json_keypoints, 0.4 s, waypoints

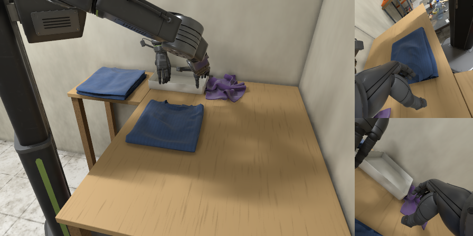R 589 -10 128, 19 22 -96, 63 72 29, 56, tips 13 5 104, 18 74 106, 3 73 105, -11 74 102, -23 75 92. L 450 112 127, 7 25 -97, 25 93 26, 58, tips 12 -4 105, 18 -74 105, 3 -75 105, -10 -75 102, -23 -76 91. Base. Camera -7 -906 612, 40 74 -54, 88 -47 0
{"right": {"points": [565.9, -35.8, 242.4, 565.1, -36.8, 116.6, 613.1, 17.2, 138.5], "thumb": [12.7, 5.3, 104.4], "index": [18.1, 73.5, 105.6], "middle": [2.8, 73.3, 105.2], "ring": [-10.8, 74.1, 102.5], "little": [-22.9, 75.4, 91.6]}, "left": {"points": [442.1, 81.8, 243.0, 460.2, 148.1, 137.2, 440.6, 75.4, 117.0], "thumb": [12.5, -4.0, 104.6], "index": [17.9, -74.3, 105.1], "middle": [3.0, -74.7, 105.1], "ring": [-10.5, -74.8, 102.0], "little": [-23.3, -76.4, 91.3]}, "base": [0.0, 0.0, 0.000]}

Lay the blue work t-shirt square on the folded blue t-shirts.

{"right": {"points": [560.6, -42.9, 242.2, 556.0, -48.7, 116.3, 605.6, 7.4, 135.7], "thumb": [12.7, 3.8, 104.5], "index": [18.0, 73.9, 105.6], "middle": [3.8, 74.2, 105.2], "ring": [-10.8, 74.5, 102.4], "little": [-22.9, 76.0, 91.7]}, "left": {"points": [445.0, 71.5, 244.0, 438.6, 140.3, 138.0, 446.0, 62.9, 117.8], "thumb": [12.5, -1.5, 104.6], "index": [17.9, -76.4, 105.1], "middle": [3.0, -77.4, 105.1], "ring": [-10.5, -77.1, 102.0], "little": [-23.3, -78.4, 90.3]}, "base": [0.1, -0.1, 0.000]}
